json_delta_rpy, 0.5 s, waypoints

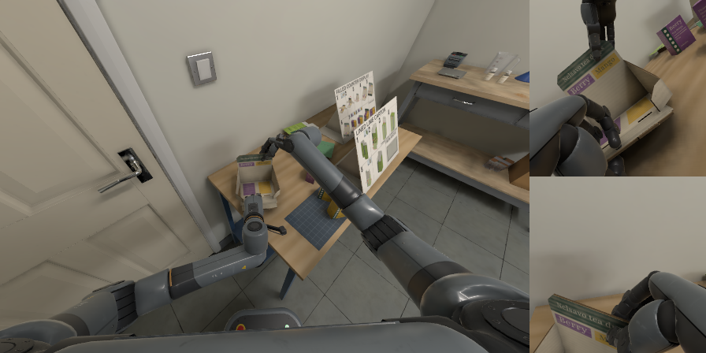R 673 -24 139, -13 57 -82, 98 19 -2, 0, tips 19 45 121, 25 59 124, 6 57 123, -13 55 121. L 514 12 14, 43 3 -90, -90 -8 -43, 0, tips 18 -35 105, 25 -57 104, 6 -44 67, -13 -40 59. Base. Camera 124 -3 640, 67 -3 -75, -4 -100 0

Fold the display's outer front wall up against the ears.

{"right": {"position": {"x": -3.1, "y": 0.0, "z": -20.1}, "rotation": {"roll": -0.8, "pitch": 1.7, "yaw": 0.0}, "thumb": {"thumb_x": 3.1, "thumb_y": 27.7, "thumb_z": -15.3}, "index": {"index_x": -1.9, "index_y": -17.9, "index_z": -7.5}, "middle": {"middle_x": 0.0, "middle_y": -9.9, "middle_z": -4.2}, "ring": {"ring_x": 0.1, "ring_y": -4.4, "ring_z": -1.6}}, "left": {"position": {"x": -3.3, "y": -0.1, "z": -5.8}, "rotation": {"roll": -0.4, "pitch": 4.3, "yaw": 0.1}, "thumb": {"thumb_x": 0.8, "thumb_y": -8.5, "thumb_z": -1.9}, "index": {"index_x": -1.1, "index_y": 7.4, "index_z": -0.7}, "middle": {"middle_x": 0.0, "middle_y": -1.0, "middle_z": -3.9}, "ring": {"ring_x": 0.0, "ring_y": -1.0, "ring_z": -2.0}}}
